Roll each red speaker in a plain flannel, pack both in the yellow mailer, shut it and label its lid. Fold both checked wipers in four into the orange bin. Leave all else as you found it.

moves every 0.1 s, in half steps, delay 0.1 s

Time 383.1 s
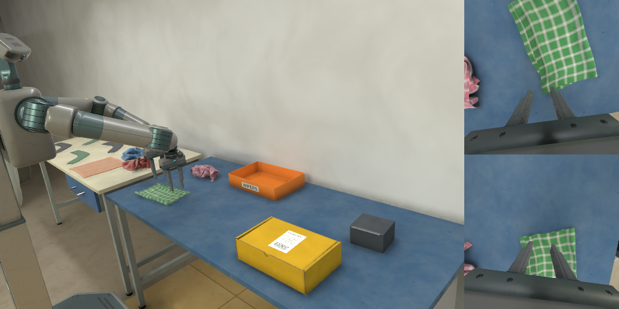C518 R406676674500600502415501448047e413586591 L376677724501600499417500444047e302569741

R460490485503542500503 L519492479499544496503
R458492486504542502500 L519494479499544496500e522502482
R459492487503542500503 L518494477500544497503
R460494489501542502500 L518496477499544498500
R461496491501544502503 L519496474499544498500
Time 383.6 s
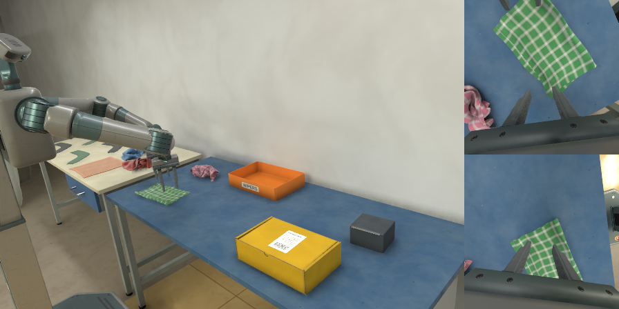C518 R398675671500600504403501475056e413588587 L380676720502600498404502472056e305569739

R462498495501544502500 L517498473497544500500
R460500496503544500500 L516498474497544500505
R458500500503542500500 L514500471498544501500
R458500503502542499505 L514500468498544501500
R456502507500542500500e488518518 L513502466498544501500
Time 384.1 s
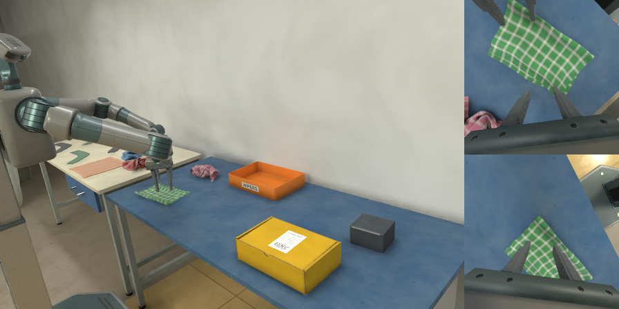C518 R391675670501600505400501505059e412592585 L384676715501600496400501502061e309570735

R454504508500542500500 L513502466498544501505
R453506514501542502500 L512504465498544501500
R453506516503542500504 L512504465498544501500e529510465
R453508516500542500500 L509504461498544501500
R452508519500542500500 L509506461498544501503
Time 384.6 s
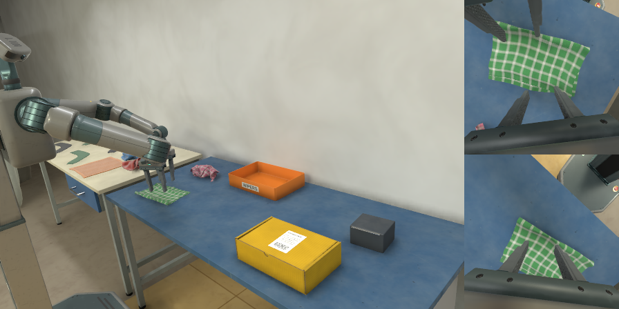C518 R382676672502600506406500534068e409596589 L388677708499600495406500533066e313572729

R455508520500538500500 L508506463498540501500
R460508519502536499500 L506506467498536501500
R466508517502528499500 L505504472498530501500
R473504514502522499503 L503504476500522500500
R483502510 L501502487500514500500
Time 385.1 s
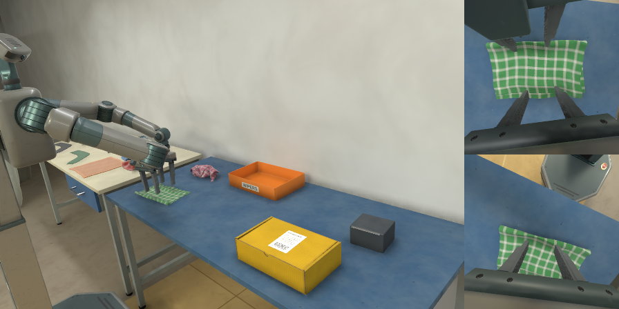C518 R374678675504600505418500557068e404603594 L390678701496600494418500557069e317574724

R491500504500508500500
hold
hold
hold
hold
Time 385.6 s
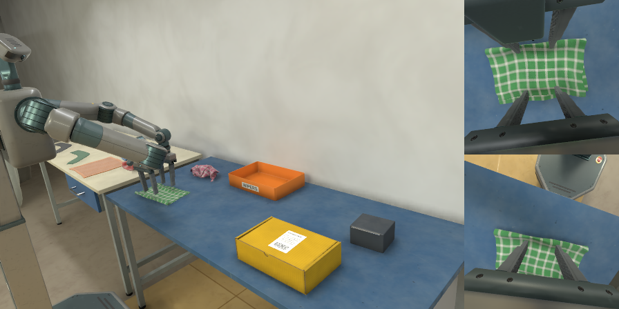C518 R372678676504600505422500563071e403604595 L390679700496600495422500562069e318575722

hold
R497506500 L497504500
R497514500 L497514500
R498526501 L497526500
R498532501 L498532501
R501530502 L498530501
R498526501 L498524501
